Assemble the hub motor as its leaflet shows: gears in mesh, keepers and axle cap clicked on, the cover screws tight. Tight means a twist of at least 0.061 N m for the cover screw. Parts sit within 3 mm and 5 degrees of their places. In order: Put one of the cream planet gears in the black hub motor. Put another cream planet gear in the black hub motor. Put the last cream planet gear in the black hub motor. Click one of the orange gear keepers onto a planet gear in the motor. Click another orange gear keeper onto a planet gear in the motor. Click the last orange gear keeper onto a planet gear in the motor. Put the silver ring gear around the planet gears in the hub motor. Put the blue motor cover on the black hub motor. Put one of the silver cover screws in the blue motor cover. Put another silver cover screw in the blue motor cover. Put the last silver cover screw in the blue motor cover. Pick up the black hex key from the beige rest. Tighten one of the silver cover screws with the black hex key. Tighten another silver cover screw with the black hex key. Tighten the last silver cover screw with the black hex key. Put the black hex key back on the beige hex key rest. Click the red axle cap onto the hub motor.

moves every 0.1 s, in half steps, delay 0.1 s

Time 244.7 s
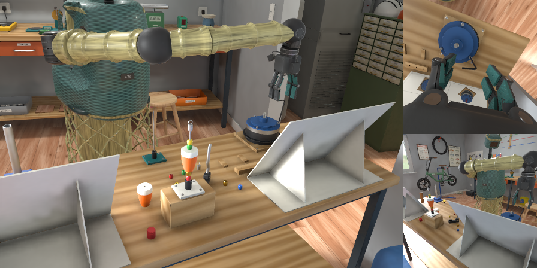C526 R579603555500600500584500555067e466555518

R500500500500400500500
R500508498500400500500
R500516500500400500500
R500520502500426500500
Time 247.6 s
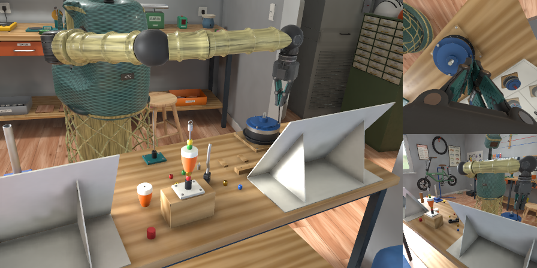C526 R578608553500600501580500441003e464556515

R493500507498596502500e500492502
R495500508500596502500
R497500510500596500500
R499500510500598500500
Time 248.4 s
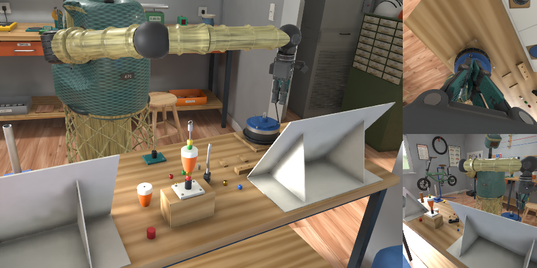C526 R577608556500600500446500416003e464551517

R506500505502602500500
R508500505500600500500
R508500503500600500500
R510500501500602500500e505490514
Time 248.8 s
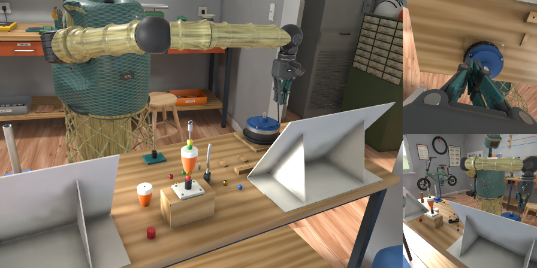C526 R578608558500600501405500469003e465547519

R510498497500602500500e507492513
R508500497498602500500
R508500495498602500500
R505500494500582500500
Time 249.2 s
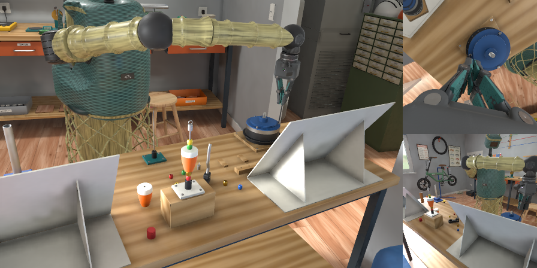C526 R581608558500600500416500554003e466545522

R502500494500540502500
R500500498500510502525
R498500500
hold
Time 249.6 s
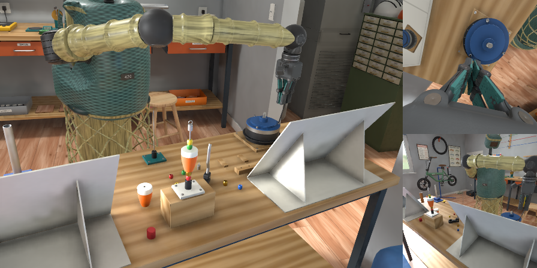C526 R582608557500600501441500581004e466543523

hold
hold
hold
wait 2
R492486495498458500536
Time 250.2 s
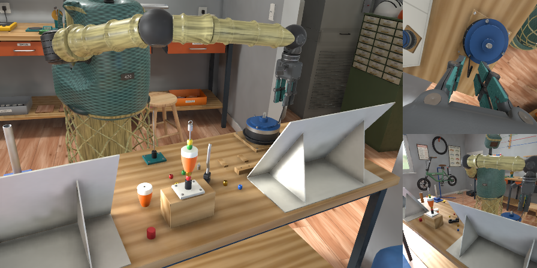C526 R581608557500600500441499581031e466543524

R485474487498414500500
R487474489500400500500
R496482494500400500500
R502492502500400500500
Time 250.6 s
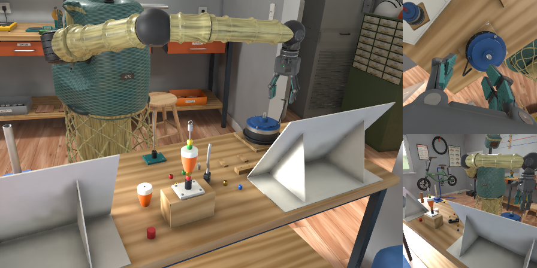C526 R579604555500600500409500541067e464543521

R502498502500400500500
R498498500500400500500
R498498498500400500500
R500500500500400500500
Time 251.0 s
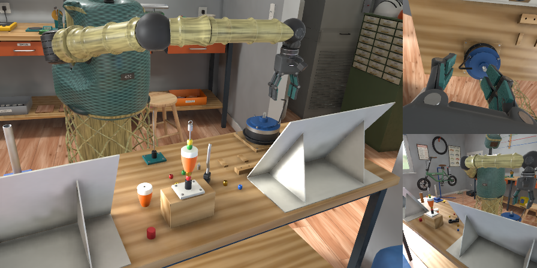C526 R579603555500600500406500466067e464546520

R500502502498398500500
R500500500498400500500
R500498500500400500500
R500500500500400500500
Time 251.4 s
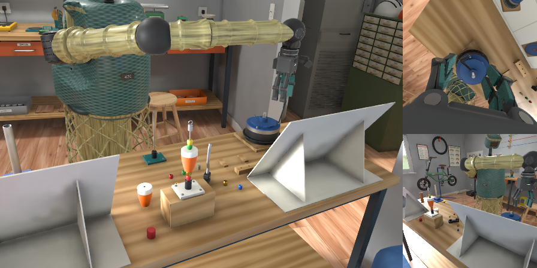C526 R579603555500600500457500410067e465549519

R500502500500400500500
R500500502500400500500e504518498
R500498500498400500500
R500500500498400500500
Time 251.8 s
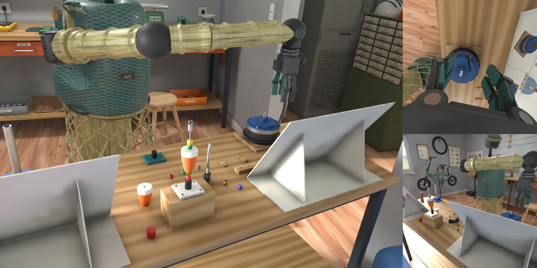C526 R579603555500600500532500405067e465552518

R500500502500400500500
R500500500500400500500
R498500498500400500500
R498500500500400500500
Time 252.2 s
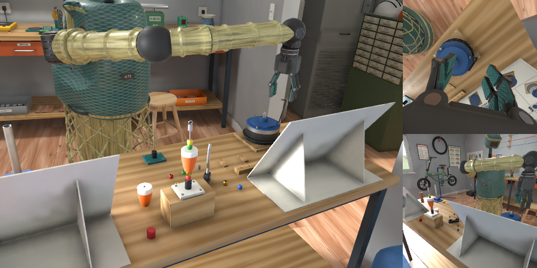C526 R579603555500600500589500455067e465554518

R500498500498400500500
R500498502498400500500
R500500502500398500500
R500500500500398500500
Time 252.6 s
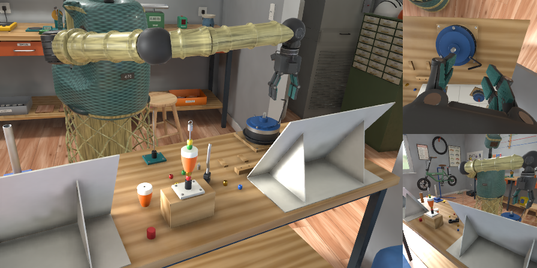C526 R579603555500600500598500520067e466556518

R500500498498400500500e502514500
R500500500498402500500
R500508502500400500500
R500514500500400500500
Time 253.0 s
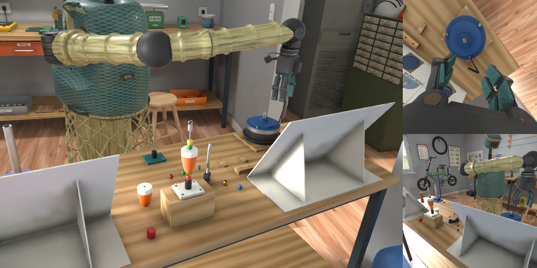C526 R579603555500600500547500588067e466558517

R500520500500426500500
R500522500500468500460
R498516500498494500460
R498506500498500500460
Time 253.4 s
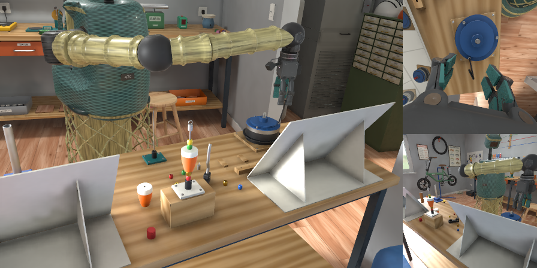C526 R579607555500600500496500600065e466561517

R500500502500500500460
R500500502500502500476
R500500500
R500500500500500500500
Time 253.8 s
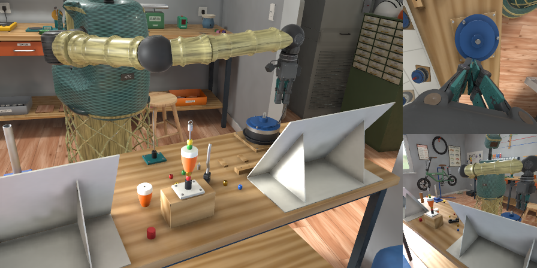C526 R579608555500600500496500600003e466561517

hold
hold
R510500501
R520500502500504500500
R518500501500524498500
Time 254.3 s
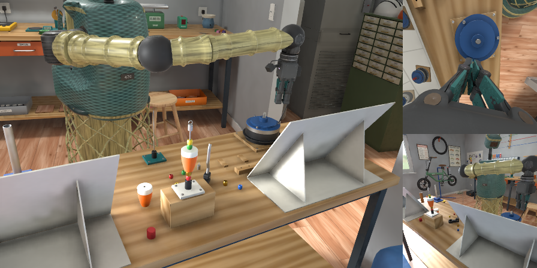C526 R579608555500600500496500600003e467562518

R508500497500546498500
R497500492500572498500
R495502490500590500500
R495502492500598500500
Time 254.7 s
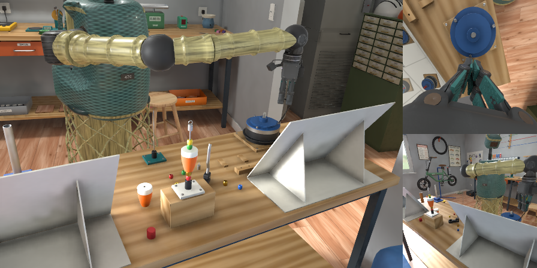C526 R582608554500600500531500595003e468561520

R495502492500600500500
R493502493500600500500e493504491
R492500495500598500500e493500491
R490500497500598500500e493494491
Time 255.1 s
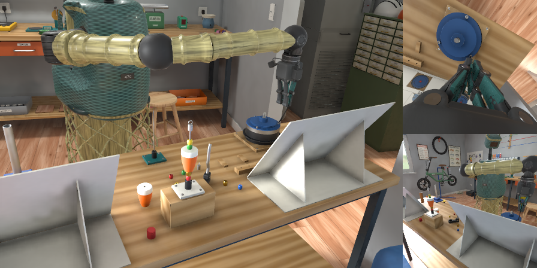C526 R581608553500600500588500548003e466560518

R490500499500600500500
R490500499500600500500
R490500501500592500500
R494498500500556500500
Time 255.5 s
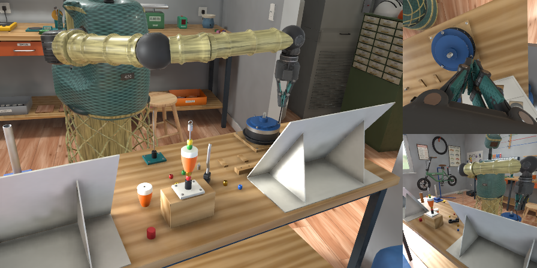C526 R579609553500600500597500474003e465559516

R498498500500520500500
hold
hold
R500500502500512500500
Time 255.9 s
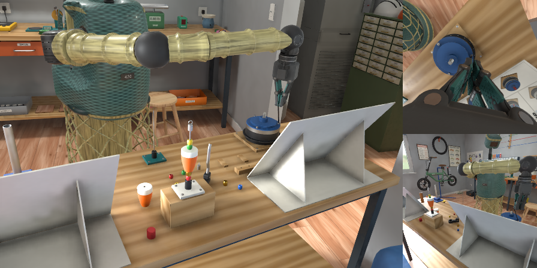C526 R578608553500600500587500450003e464558515

R498500502500528500500
R496500502500544500500
R496500502500550500500
R496500502500532500500
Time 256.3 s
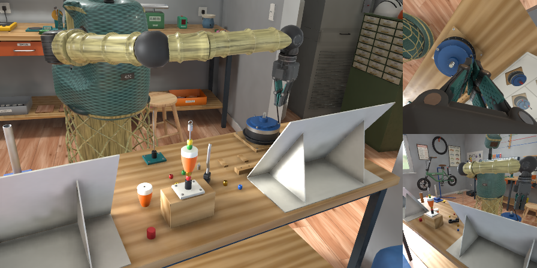C526 R577609553500600500575500434003e464557515

hold
hold
R498500502500514502500
R498500502500530502500
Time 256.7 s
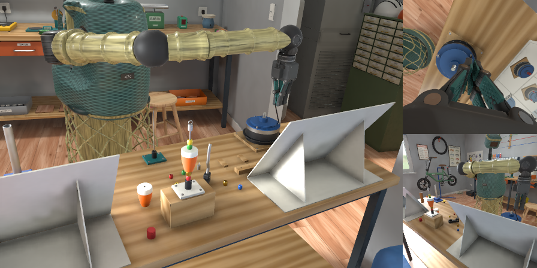C526 R577609553501600500565500424003e463557515

R496500504500542500500
R496500504500548500500
R496500502500532500500
R498500500500512502500
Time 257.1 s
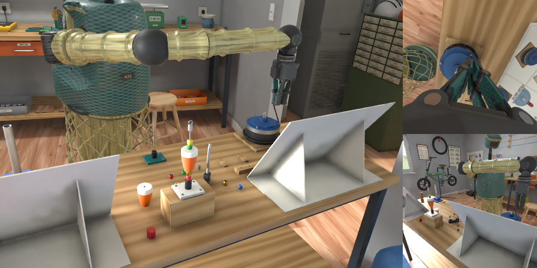C526 R577609554501600500540500408003e463556515

hold
hold
R500500502500514500500
R500500502500528500500
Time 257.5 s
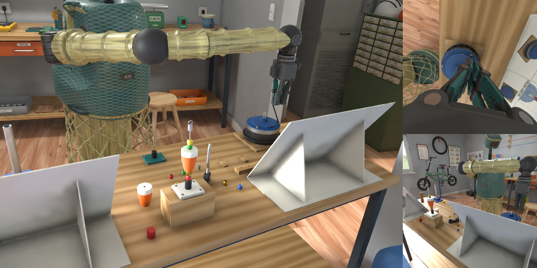C526 R576609554500600500535501406003e463556515

R498500504500542500500e500500500
R498500506500550500500
R498500504500532500500
R500500502500510500500
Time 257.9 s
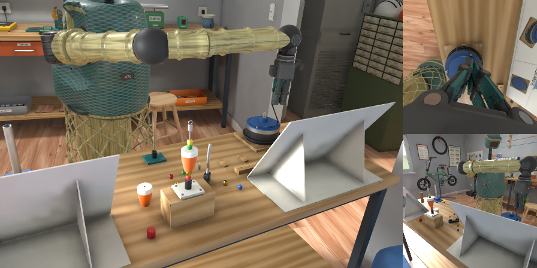C526 R576609555500600500506500400003e463555515

hold
hold
R500494500
R500490500
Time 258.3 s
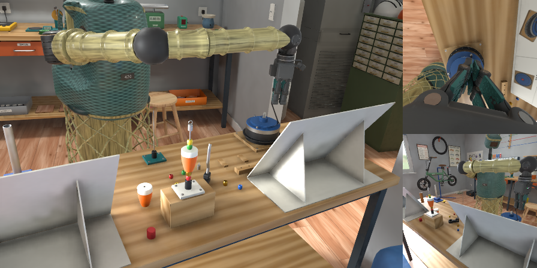C526 R576609555500600500501500400003e463555515

R500488500498490500500
R502492500498478504500
R506496500499460508500
R510500499497444510500
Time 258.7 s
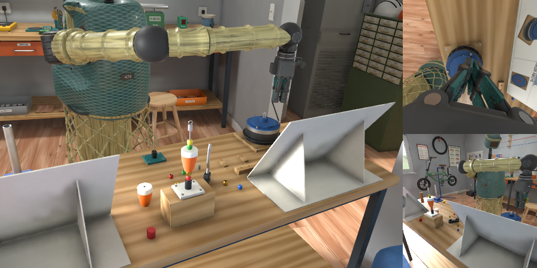C526 R576606555499600500509500400003e464554516

R510500499495436512500
R508498503493434513500
R508498505491434511500
R507500507489434509500
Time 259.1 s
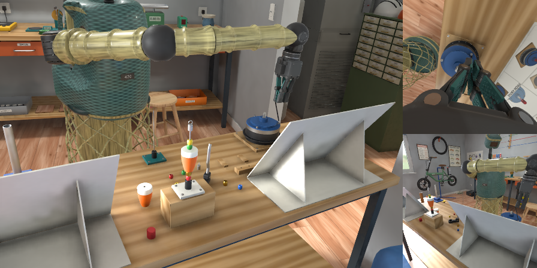C526 R578606555492600496548500412003e469554523

R505500510489434509500
R503500512489434507500
R499498512488434505500
R497498510486434505500
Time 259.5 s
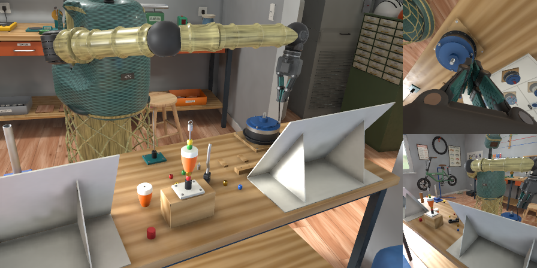C526 R580607556490598483585500447003e472552529

R495500510486434503500
R493502511486434501500e484486479
R489500509488434499500e477488468
R487500507488434499500e473484464
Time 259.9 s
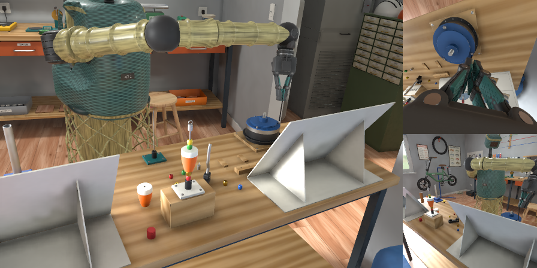C526 R579607559501595468600500502003e470548527

R484502505488436497500e466486457
R484502505490438495500
R486502499492446495500
R488500497494456495500
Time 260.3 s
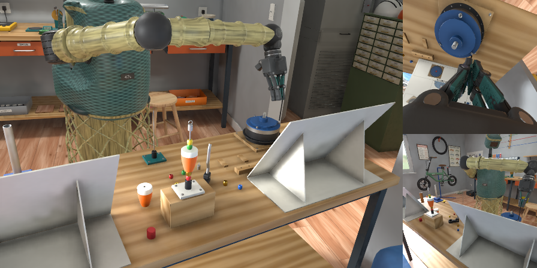C526 R576607561520591465587500549003e463545518

R492502499496470496500
R494504500498480498500
R498506500
R500506500500498500500
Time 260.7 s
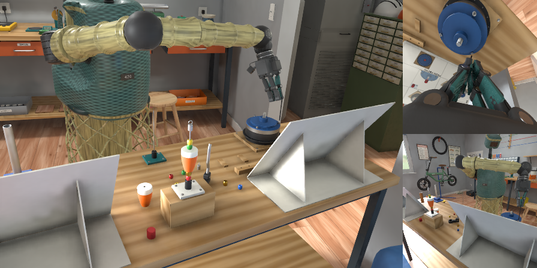C526 R574607560531589467573500569003e457544511

R500504500
hold
hold
hold
hold
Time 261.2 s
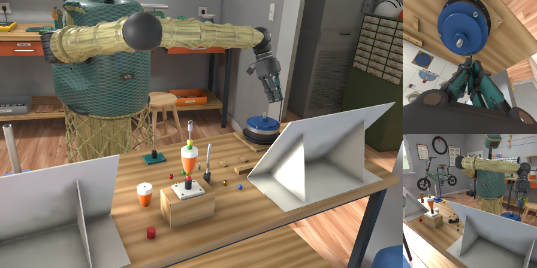C526 R574609560532589468571500570003e457544511

R500502500502498502500
R502504500
R502506498502500502500
R502506500
R500504500500500502500
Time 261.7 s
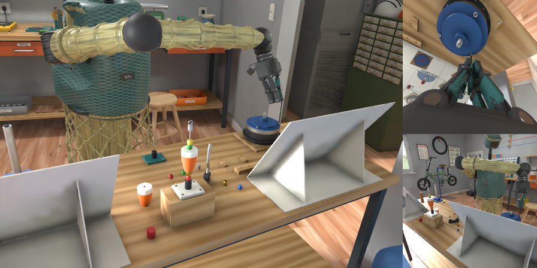C526 R574609560531590470571500571003e457545511

R498504500
R498504500
R500506500
hold
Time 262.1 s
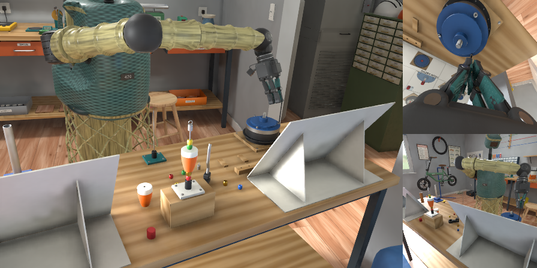C526 R574610560531590469570500571003e457545511

hold
R500504500
R500500500
R500498500
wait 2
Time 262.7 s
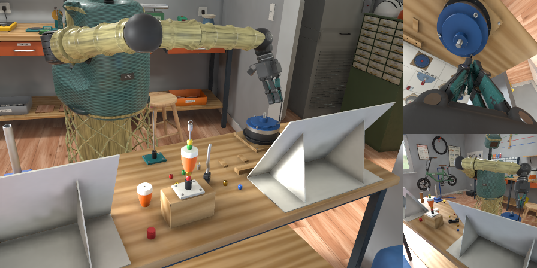C526 R574610560530590470571500571003e457545511

R500500502
R500502502
R500504500
R500504500
R500506500
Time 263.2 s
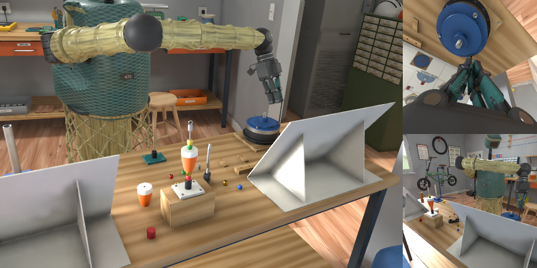C526 R574610560530590469571500571003e458545511

hold
hold
R500502498
R500500498
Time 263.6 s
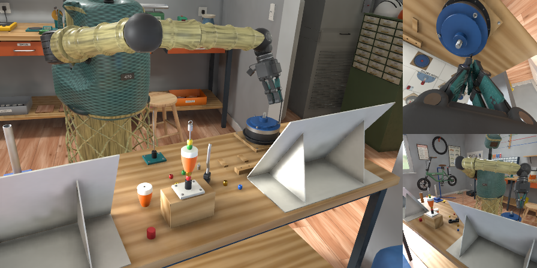C526 R574610560531590469571500571003e458545511

hold
R500500500
hold
R500502500
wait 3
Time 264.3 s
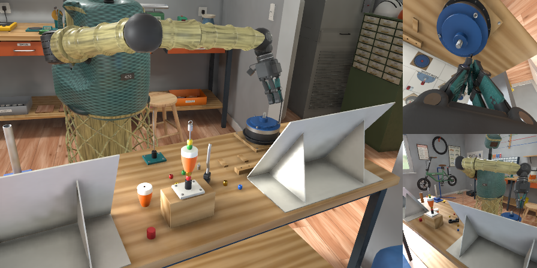C526 R574610560530590470571500571003e457545511

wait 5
R500504500
R500506500
hold
hold
R500504500
R500502500
R500500500502498502500
R500498498502494502500
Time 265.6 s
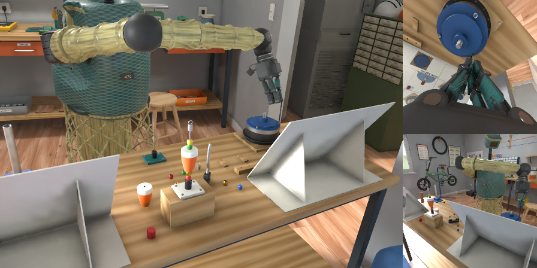C526 R574610560531590469570500571003e457545511

R498496496500482500500
R496496494500470500500
R495498492500468500500e475514468
R495500492500472500500e480518472
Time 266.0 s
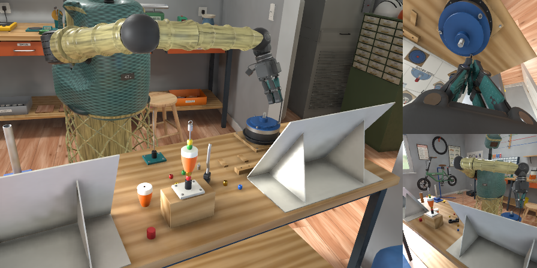C526 R573609559534590474560500580003e455546508

R498502496500480500500e486512481
R500500498500488500500
R500502500
R500504500
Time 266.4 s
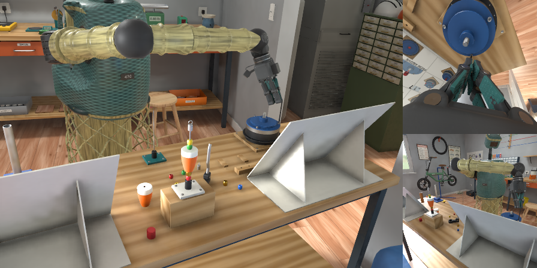C526 R573610558537591480548500588003e452548504

hold
R498504500
hold
R500506500
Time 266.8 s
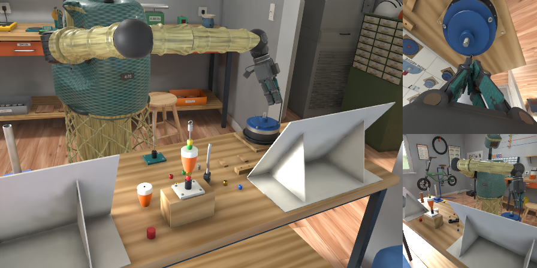C526 R573610558538590480547500589003e451549503

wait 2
R500504500
R500502500
R500498500502498502500
R500496500502494500500
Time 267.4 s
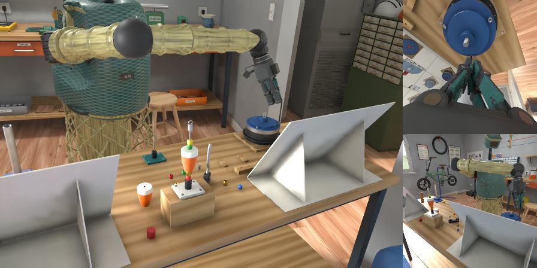C526 R573610558538590480547500589003e451548503

R500496496500484500500
R497498492500472500500
R497500492500470500500
R497500492500472500500
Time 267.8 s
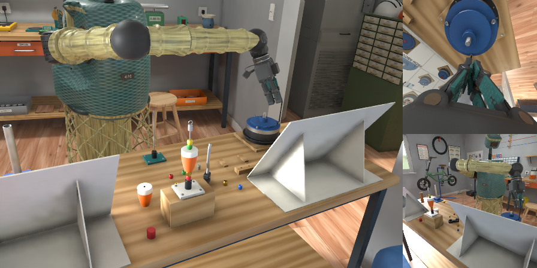C526 R573609557540591485535500594003e449550501

R500500494500480500500
R500502498500490500500
hold
R500502500
